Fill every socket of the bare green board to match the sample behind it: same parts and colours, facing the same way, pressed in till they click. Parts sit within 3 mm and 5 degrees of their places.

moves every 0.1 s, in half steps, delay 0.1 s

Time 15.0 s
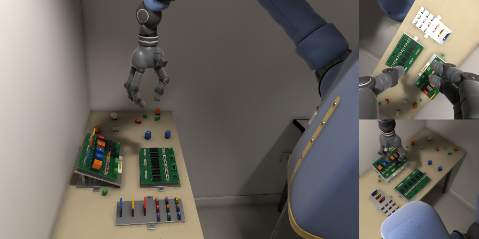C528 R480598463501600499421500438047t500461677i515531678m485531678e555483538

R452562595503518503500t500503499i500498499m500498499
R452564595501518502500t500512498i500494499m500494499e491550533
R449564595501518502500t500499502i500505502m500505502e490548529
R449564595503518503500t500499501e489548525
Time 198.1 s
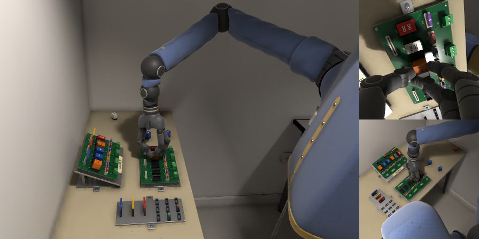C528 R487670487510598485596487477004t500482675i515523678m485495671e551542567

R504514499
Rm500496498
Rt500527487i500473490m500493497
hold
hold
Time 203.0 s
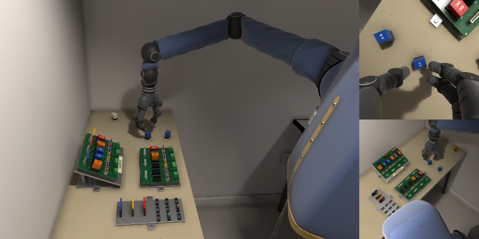C528 R475670543499600497430497429034t500471676i515527678m485527678e572551581

hold
R502510496
R499524496500502500500
R499530496500504500500
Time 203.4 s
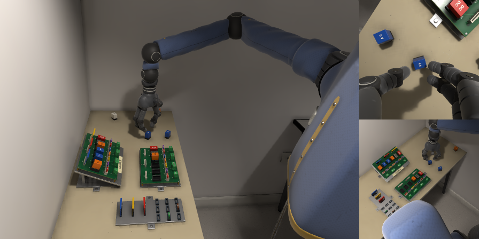C528 R475671542498600497430497429034t500471676i515527678m485527678e572552581

R499526496
R502516496
hold
hold
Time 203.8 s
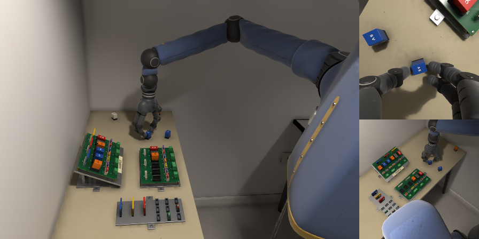C528 R475677542499600497428497430034t500471676i515527678m485527678e571555581

R502496499
Rt500504500i500496500m500495500
Ri500495500
R502496499t500504500m500494500
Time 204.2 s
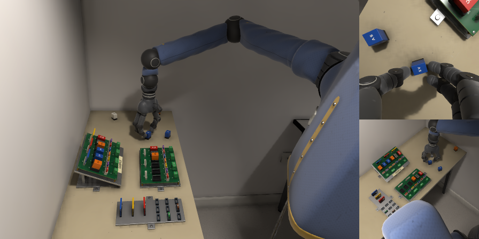C528 R475677542498600497428497430030t500473676i515526678m485526678e571555581

Rt500504500i500495500m500494500
Rt500504500i500495500m500494500
Rt500504500i500499500m500494500
Rt500499500m500494500
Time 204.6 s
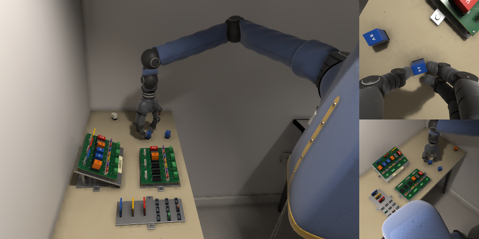C528 R475677542498600497428497430021t500477677i515522679m485519678e571555581

Rm500494500
Rm500494500
Rm500494500
Rm500494500
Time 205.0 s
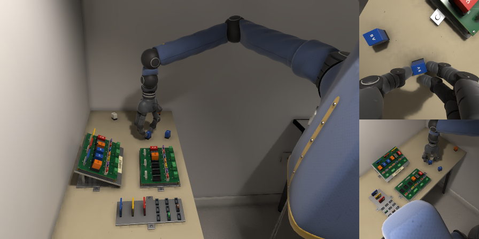C528 R475677542498600497428497430019t500475677i515522678m485512678e571555581

Rt500503499i500497499m500498499
Rt500509497i500493498m500496497
Rt500513495i500489496m500493495
Rt500513495i500489496
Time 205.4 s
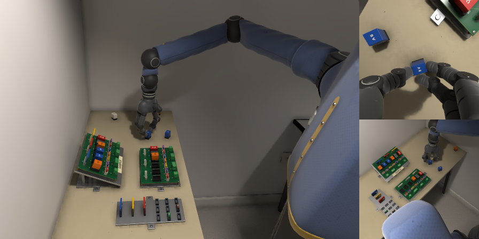C528 R475677542498600497428497430014t500478676i515522678m485507677e571555581

Rt500511496i500488496m500495498
R503496497i500487496
Rt500509497
Ri500486495
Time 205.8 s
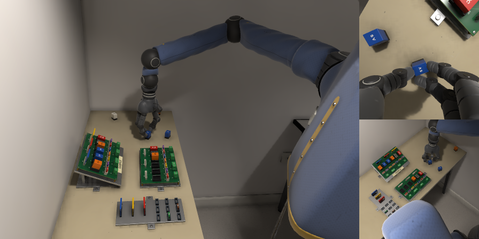C528 R475677542498600497428497430009t500480675i515523678m485501674e571555581

Ri500485495
hold
hold
R502486499
R502472496500498500500e497484497
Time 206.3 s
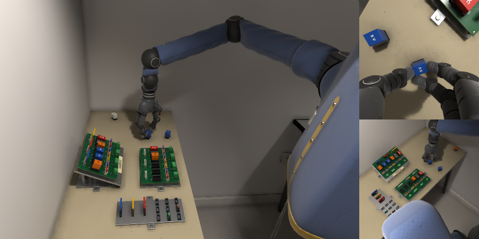C528 R475677542498600497428497430009t500480675i515523678m485501674e571555581

R504458483502484499500
R507452465502468499500
R511458444502452499500
R515470433502440499500
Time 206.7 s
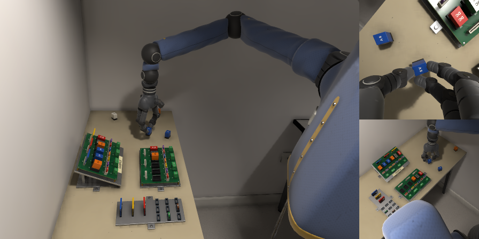C528 R476669538499600497440497420009t500480675i515523678m485501674e571550581

R517478426503432497500e471478480
R517484423502430496500e465476477
R516484422500430497500e468476477
R518484425500430497500
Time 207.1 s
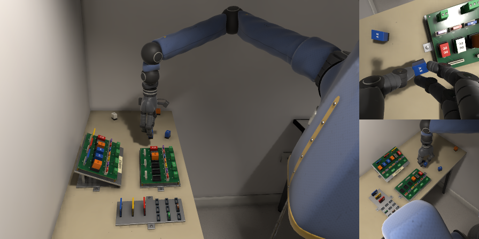C528 R479665523501600499484499401009t500480675i515523678m485501674e566545577

R518484425499430496500e464466470
R517484423499432496500e461446462
R517484423499432496500e460454461
R517484423497432497500e463472465
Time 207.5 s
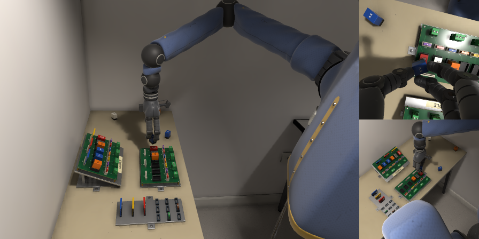C528 R482663508504600500534499406009t500480675i515523678m485501674e558536570

R517484423497430497500
R517486426497432497500
R518488425496432495500
R517490423496432495500e461482460
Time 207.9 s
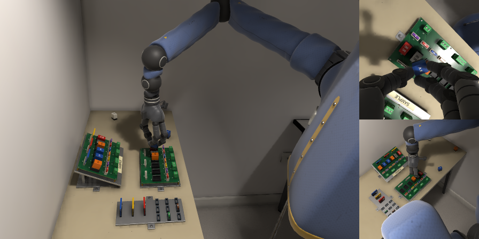C528 R486660493506600501575496434009t500480675i515523678m485501674e550530563

R517502426496432495500
R515516430496438495500
R512534451497462497500
R506542476499486498500t500508498i500484495
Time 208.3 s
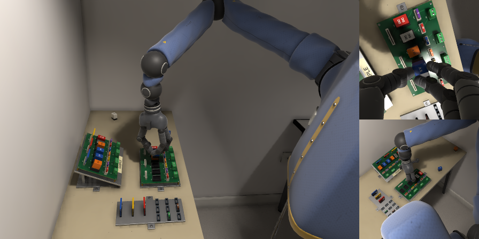C528 R489662478509600501596492474009t500480675i515523678m485501674e542528554

R503530495
hold
hold
R502496496t500510497m500499500
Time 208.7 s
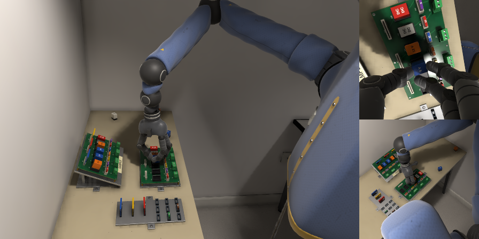C528 R489667477509600501597491476010t500479676i515522678m485501674e539532552

hold
hold
R500498497
hold
R500498497
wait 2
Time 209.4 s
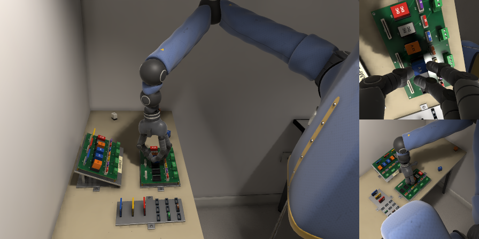C528 R489667477509600501597491476009t500479676i515522678m485500674e538532552

R500502497497500503500
R500508497495502504500
R502512499495502504500
R502512499e502510506
hold
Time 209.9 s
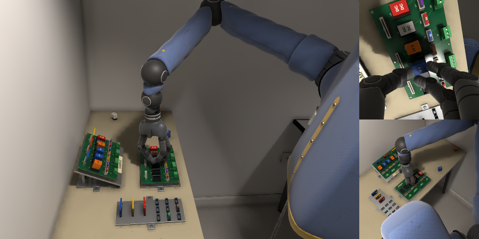C528 R489669477507600499597493476009t500479676i515522678m485500674e540534554

Ri500484494m500499500
hold
hold
R500498497t500513495i500481493m500498499
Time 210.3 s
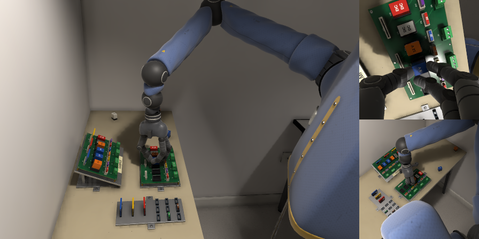C528 R489670477507600498597493476008t500480676i515522678m485499674e540534554

R500492497m500497499
R500488497t500514495
R500484497i500480493
hold
